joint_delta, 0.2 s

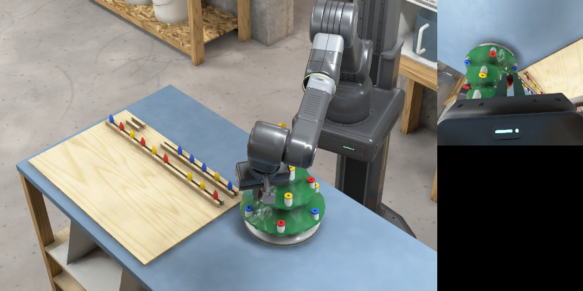R joints -12 55 43 -9 101 153, 675 25 175, -27 -22 -94, 63 -78 0, 12. Torso joints 479. Base. Camera 1756 582 1298, -67 -41 -63, -49 87 -4

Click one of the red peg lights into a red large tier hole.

R467522484513501542488 B500500500
